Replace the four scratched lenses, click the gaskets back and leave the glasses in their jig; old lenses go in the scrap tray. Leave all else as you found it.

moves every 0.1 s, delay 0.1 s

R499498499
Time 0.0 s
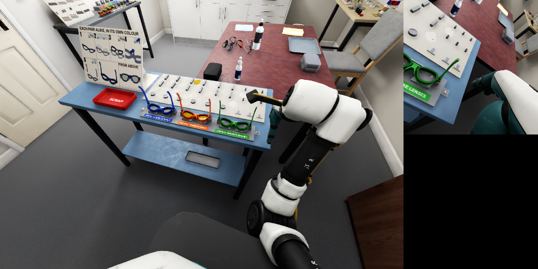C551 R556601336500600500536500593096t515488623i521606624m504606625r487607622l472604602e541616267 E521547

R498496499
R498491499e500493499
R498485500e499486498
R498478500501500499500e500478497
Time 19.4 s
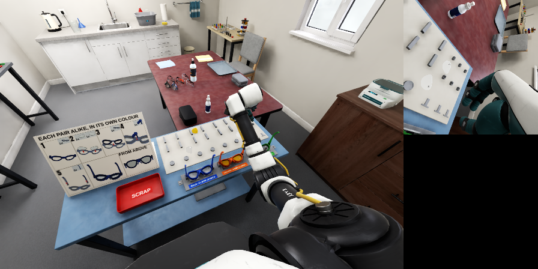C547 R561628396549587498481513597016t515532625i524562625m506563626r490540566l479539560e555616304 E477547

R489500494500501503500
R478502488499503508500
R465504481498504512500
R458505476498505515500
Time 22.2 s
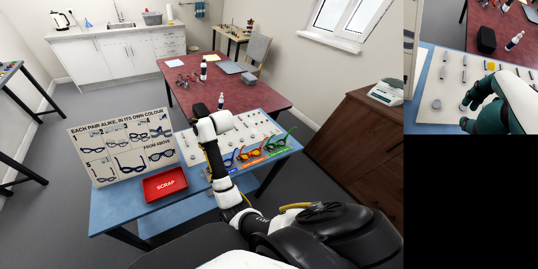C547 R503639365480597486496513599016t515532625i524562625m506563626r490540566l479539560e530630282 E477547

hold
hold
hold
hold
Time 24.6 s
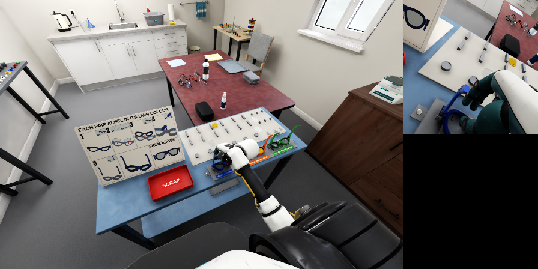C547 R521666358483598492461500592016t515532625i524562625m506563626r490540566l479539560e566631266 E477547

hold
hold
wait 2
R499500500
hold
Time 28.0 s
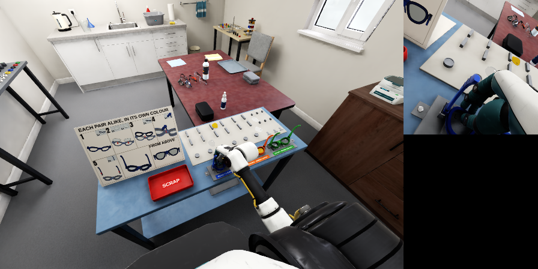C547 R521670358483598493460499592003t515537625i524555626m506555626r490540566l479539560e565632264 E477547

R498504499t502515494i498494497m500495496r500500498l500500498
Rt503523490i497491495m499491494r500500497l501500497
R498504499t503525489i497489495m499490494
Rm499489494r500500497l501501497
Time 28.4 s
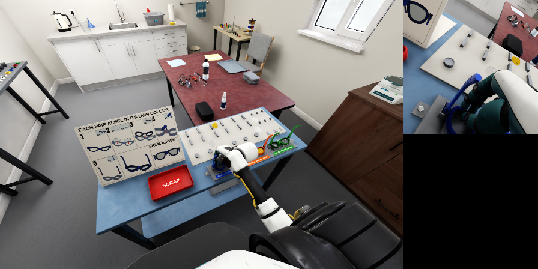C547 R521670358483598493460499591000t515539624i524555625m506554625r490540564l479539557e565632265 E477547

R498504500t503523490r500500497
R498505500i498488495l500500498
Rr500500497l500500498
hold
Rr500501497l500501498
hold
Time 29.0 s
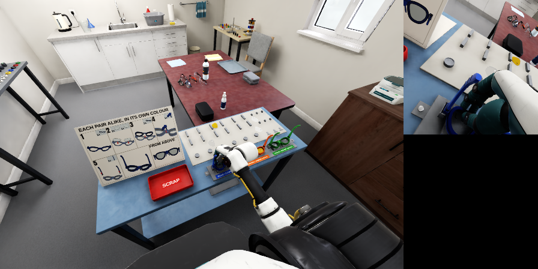C547 R521670359483598493460499591000t515539624i524554625m506554625r491540559l479540553e565632265 E477547

hold
Rr499501499l500501498
R498504500
hold
R498504499501500501500r500501499
R498504499503500501500
R498504499504500502500
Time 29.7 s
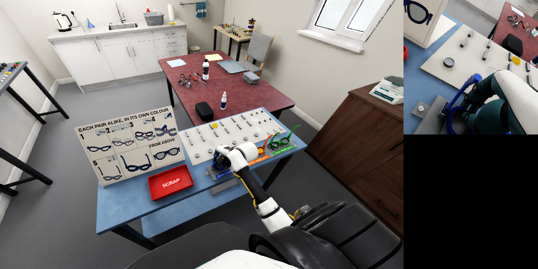C547 R521670359483598493460499591000t515539624i524554625m506554625r490542557l478542551e565632265 E477547

R498505499505500502500
R499505499505500502500
R499505499504500502500
R498505499503500502500
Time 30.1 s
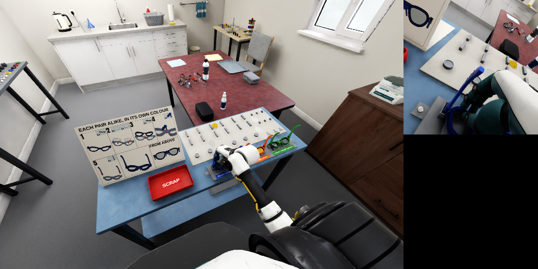C547 R521670358480598499459492591000t515540624i524554625m506554625r490542556l478542551e567632262 E477547

hold
R498505500
hold
hold
R498494501
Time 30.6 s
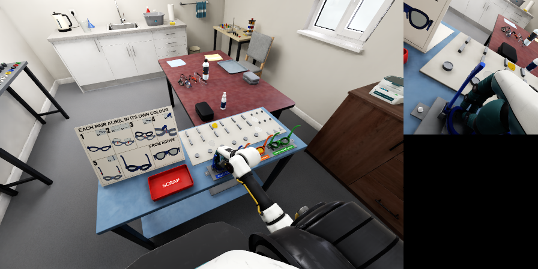C547 R521670358478598502459489591000t514540624i524554625m506554625r490542556l478542551e568631261 E477547

R497489502
R494486509
R492489516
R488491527
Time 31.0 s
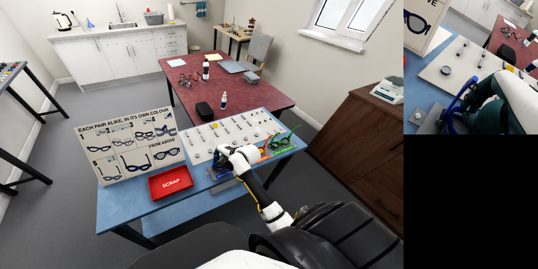C547 R520667359478598502460489591000t514540624i524554625m506554625r490542556l478542551e568631261 E477547

R487495533
R493498536
R504501534
R516504538
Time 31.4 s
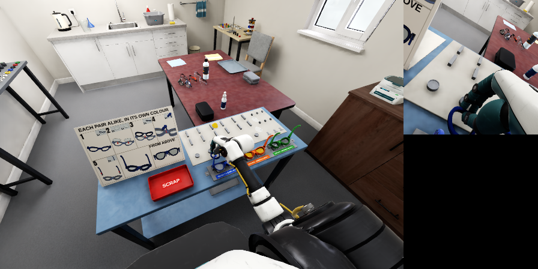C547 R517666373478598502459489591000t514540624i524554625m506554625r490542556l478542551e560632272 E477547

R522505542
R525506546501501499500
R525506547
R525506546
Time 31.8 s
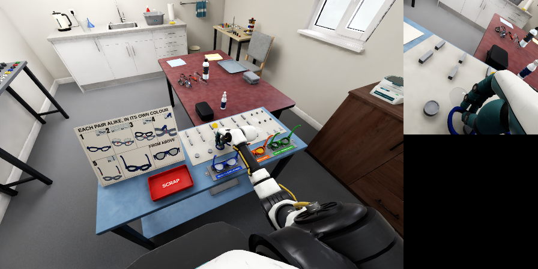C547 R525669390478598502460489591000t514540624i524554625m506554625r490542556l478542551e560626287 E477547

R523505542
R518503532
R512501521500501500500
R506500510
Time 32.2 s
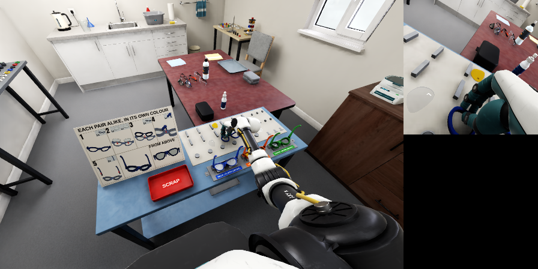C547 R534671405478598502460490591000t514540624i524554625m506554625r490542556l478542551e556617302 E477547

hold
hold
hold
hold
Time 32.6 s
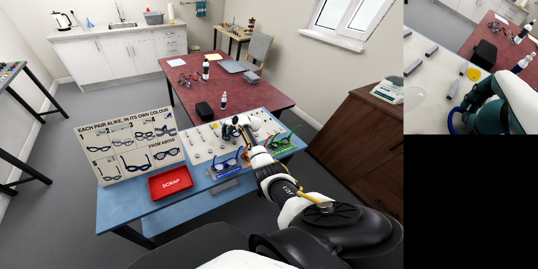C547 R535671407478598502461490591000t514540624i524554625m506554625r490542556l478542551e555614306 E477547

R499498499
hold
R500497499
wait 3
R500500498499501499500
R500501498497502498500
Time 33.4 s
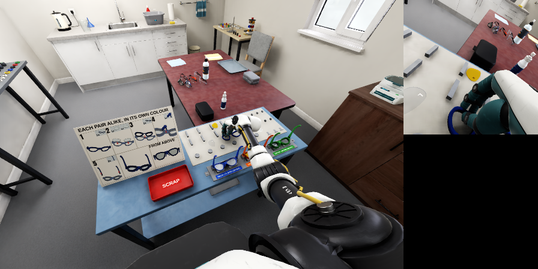C547 R535671408478598502461490591000t514540624i524554625m506554625r490542556l478542551e555614306 E477547

R499501498496502497500
R499501499497502498500
hold
hold
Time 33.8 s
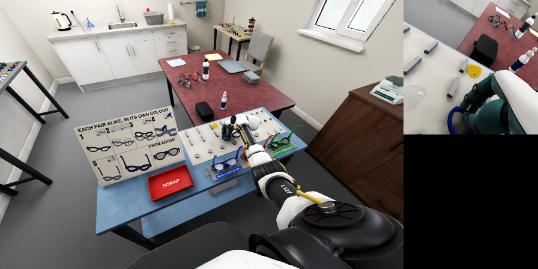C547 R535673407481598498463495593000t514540624i524554625m506554625r490542556l478542551e553614307 E477547

hold
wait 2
R500498498t504522491i496487495m499489495r500501500
hold
hold
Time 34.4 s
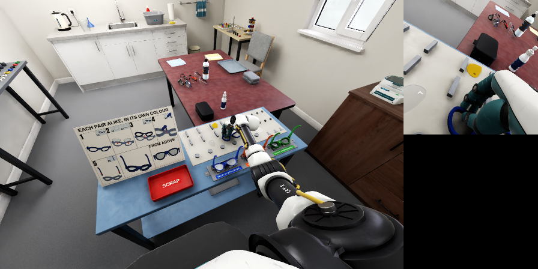C547 R536673407481598498463495593000t514540624i524554625m506554625r490542556l478542551e553614307 E477547

hold
hold
R500500498
R500501498
R499502499
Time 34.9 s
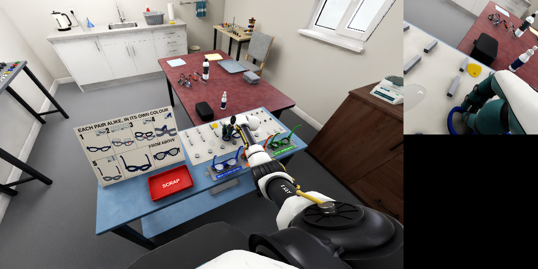C547 R536673407481598498463495593000t514539624i523554626m505554625r490543556l478542551e553614307 E477547

R499501499
hold
hold
Rt502517494i498490496m501493497
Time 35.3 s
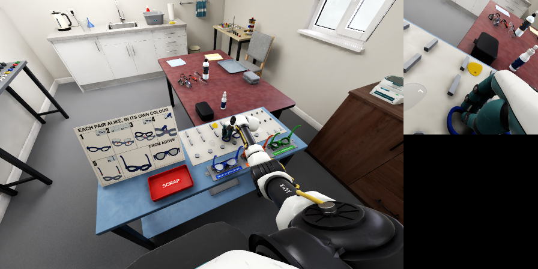C547 R536674407481598498463495593000t515539624i523554626m505553625r490543556l478542551e553614308 E477547

Rt501506498i500497499m500497499
Rt500499500i500501500m500501500
Rt500497500i500503500m499503500
Rt500496500i500505500m499505500
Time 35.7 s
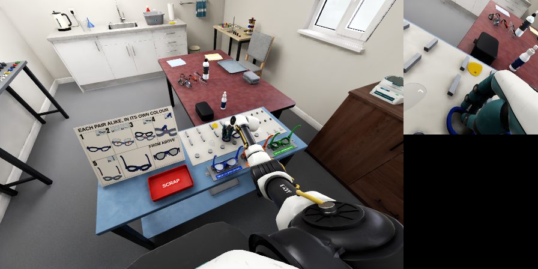C547 R536674407481598498463495593003t515537625i523556626m505554625r490543556l478542551e553614308 E477547

Rt500493499i500508499m500509500r500498503l500499504
Ri500506500m501510501r500497504l500499503
Rt501494500i500503500m501509501r500498506l501498506
Rt501498500m501506500l500500503
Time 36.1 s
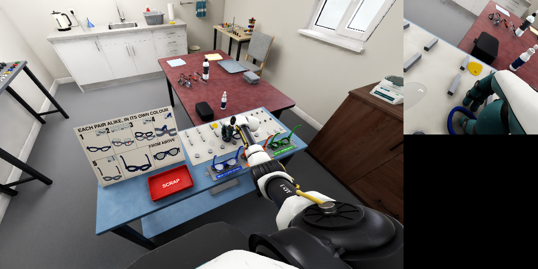C547 R536674407481598498463495593017t514531624i523563625m505563625r490541559l478541554e553614308 E477547

Rt500500501m502504501l500500503
Rt500502500i500499500m501502500r500500504l500499503
Rt501508498i500496499m500496499r500500502l501499502
Rt501515495i499493497m499491497r500501498l501500499
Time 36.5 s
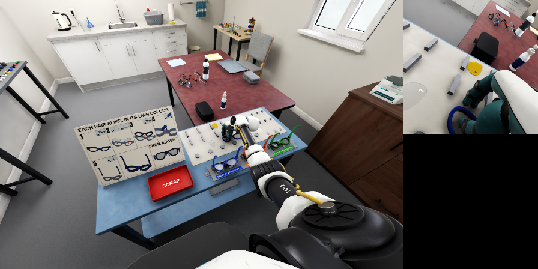C547 R536674407481598498463495593019t515531624i523563626m507567625r490540564l478539558e553614308 E477547

Rt501517495i499492497m499490497r500500497
Rt501511496r500500497l501500497
R499496498t500498501i500499500m500500501r500500497l501500498
R499490498t500495502i500500501m500502501l500500498
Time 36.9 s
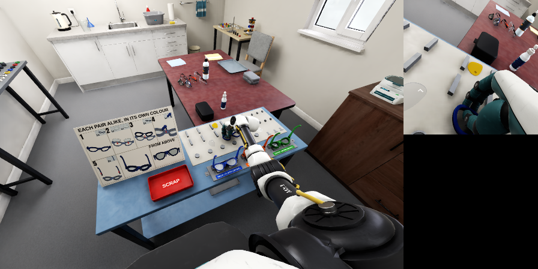C547 R536674407481598498463495593001t516542621i523558624m506559623r490541562l479540556e553614307 E477547

R499483496t500496501
R496481489t500501500m500500499r500500501l500500501
R491484480499499500500t500494500i500507500m500506500r500500502
R484485469500497500500t500479502i501521501m500519501r500501503l500500503
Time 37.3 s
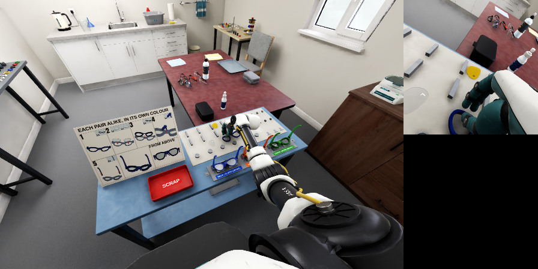C547 R535669405481598498463495593006t515539622i523558625m506561623r490541560l479540555e555615305 E477547

R479484461500497500500t500476502i501521501m500519502r500501503
R476483454500496500500t500482501r500500502
R476483453500496501500t500491500i500506499r499500502l500500502
R476484454500496501500i500502500m500502500
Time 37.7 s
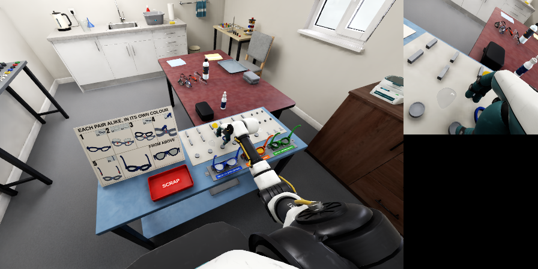C547 R527663389482598498459495591049t515515624i524579626m506580625r490541564l479540558e560623292 E477547

R477485454500496501500t500498500r500500502
R481488453500496500500r500499501
R488493451500496500500
R499500451500496501500r500499501
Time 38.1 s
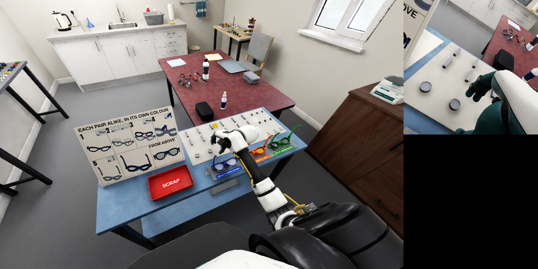C547 R519658371482598498455494589053t515513624i524581626m506581625r490541566l478540559e563629278 E477547

R508507454500496501500
R510512464499496501500
R507515475499497500500
R502517488500498500500
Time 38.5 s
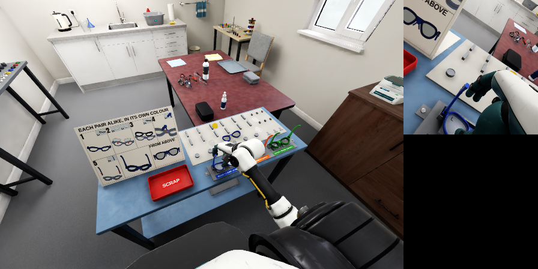C547 R522661355481598497450493586053t515513624i524581626m506581625r490540566l478540559e574628264 E477547

R498517496
R497512499500499500500
hold
hold
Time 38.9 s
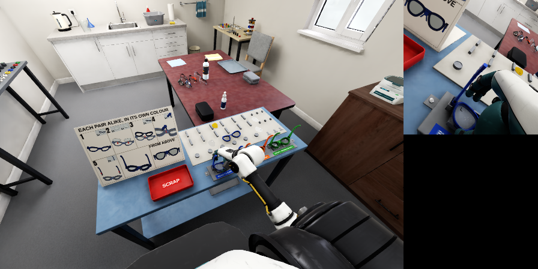C547 R522667353481598497449493586053t515513624i524581626m506581625r490540566l478540559e574629260 E477547

R500499500
hold
hold
hold
R498499501
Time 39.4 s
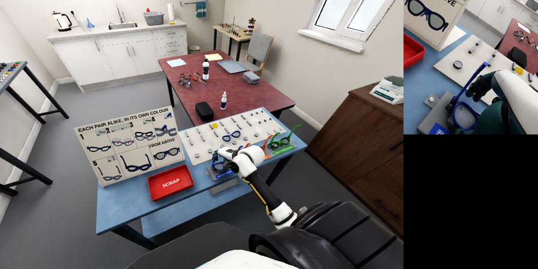C547 R522667353481598497449493586053t515513624i524581626m506581625r490540566l478540559e574629260 E477547

hold
R498499501
hold
R499499500
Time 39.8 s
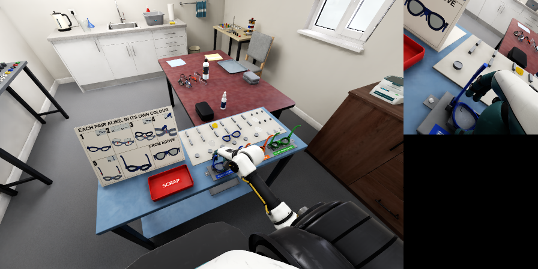C547 R522667353481598497449493586053t515513624i524581626m506581625r490540566l478540559e573629260 E477547

hold
R499502500
R499507501
R499511501
R499510500
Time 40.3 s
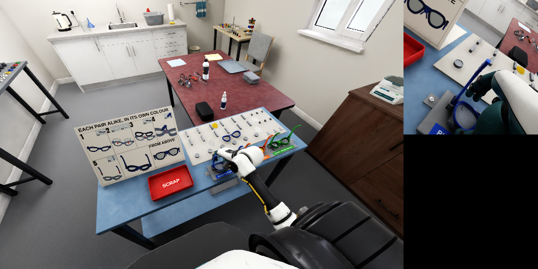C547 R522669353481598497449493586053t515513624i524581626m506581625r490540566l478540559e573629260 E477547

R499506500
R499502500
hold
hold
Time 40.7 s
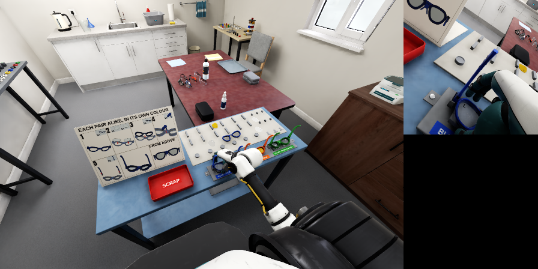C547 R522672353481598497449493586053t515513624i524581626m506581625r490540566l478540559e571630260 E477547

Rt500505500i500495500m500495500
hold
Rt500505500i500495500m500495500
Rt500504500i500494500m500495500
Rt500499500i500494500m500495500
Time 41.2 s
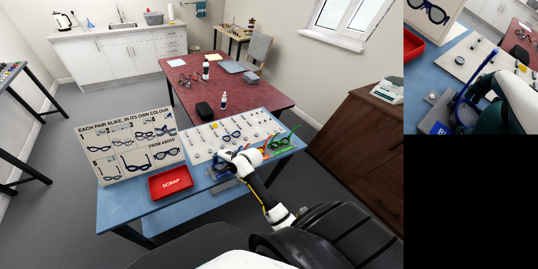C547 R522672353481598497449493586044t515517624i524576626m506576625r490540566l478540559e571630260 E477547

Ri500499500m500495500
Rm500495500
Rt500501500i500498500m501500500
Rt500508499i500494499m500498499r500500499
Rt501515498i499491498m500495498r500500497l501500498
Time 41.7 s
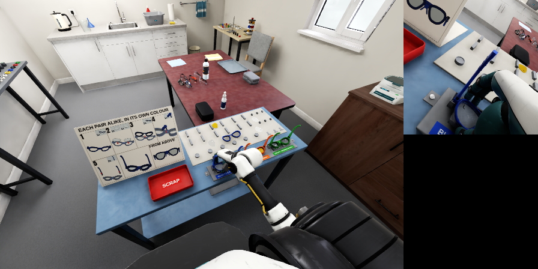C547 R522672353481598497449493586043t515515624i524573626m506572626r490540566l478540559e571630260 E477547

Rt501519497i499490498m500492497
Rt501515498i499492498m500493498r500500497l501500497
Ri499491498m500492498r500500497
R499498499r500500497l500500498
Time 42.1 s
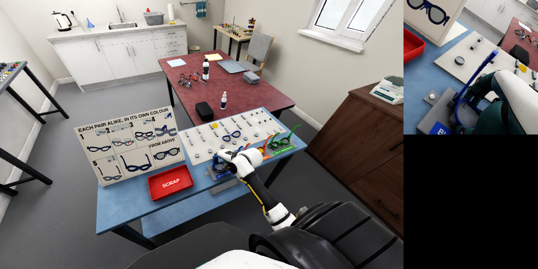C547 R522672353481598497449493586039t515517624i524572625m506571625r490540564l479540557e571630260 E477547

R499491499t500512499i499492499m500494499r500500497l500500498
R499484500t500513498r500500497l500500498
R495482503t501515498m499493498l500501498
R488485508t501514498i499493499m499495498r500501497l500501498
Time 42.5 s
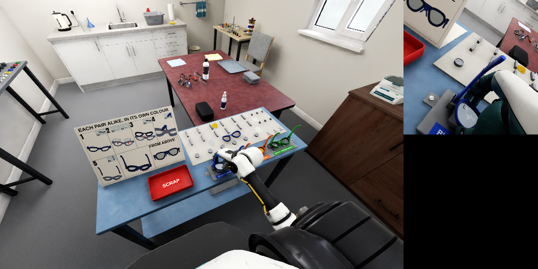C547 R522669353481598497449493586040t515516625i524571626m507571625r490540560l479540554e573629260 E477547

R479489515500500499500l500501498
R472494520l500501498
R467496523500500498500
R466497523r500502499
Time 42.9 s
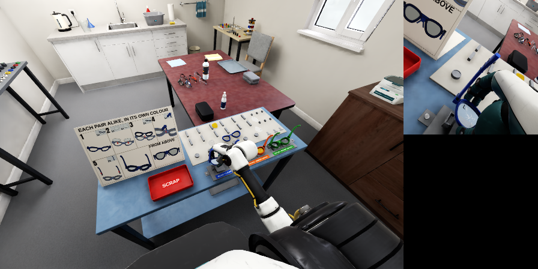C547 R516665357481598497449493586039t515517625i524571626m506571625r490540557l478541552e562632266 E477547

R466497523m500494498
R468497523501500498500t502515497i499492498
R471497521t502516497m500493498r499501499
R475499517t502518497i499491498
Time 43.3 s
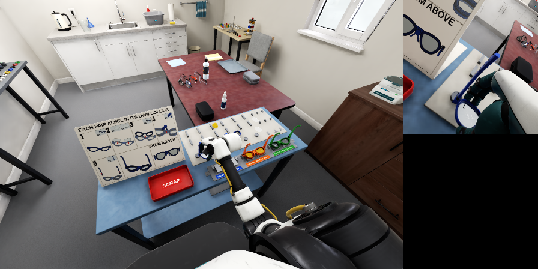C547 R502665368483599497449494586039t515517624i524571626m506571625r490542556l478542551e543634274 E477547

R483505510i499490498m500492498
R491509504
R498507500
hold
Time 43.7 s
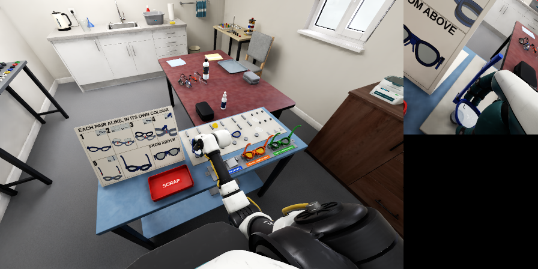C547 R495666373484599497448495585039t515517624i524571626m506571625r490543556l478542551e535632278 E477547

hold
hold
R499499499
R498501499500500499500
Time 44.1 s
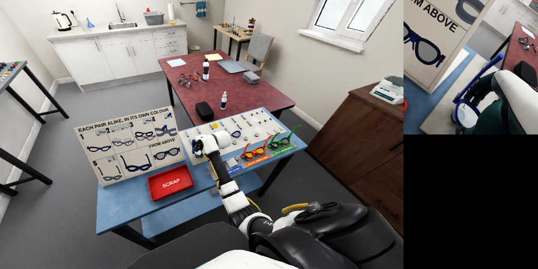C547 R495668373484599497448494585039t515517624i524571626m506571625r490543556l478542551e535632278 E477547

R498505498501501498500
R498507498
R499507498500501499500
R500504499
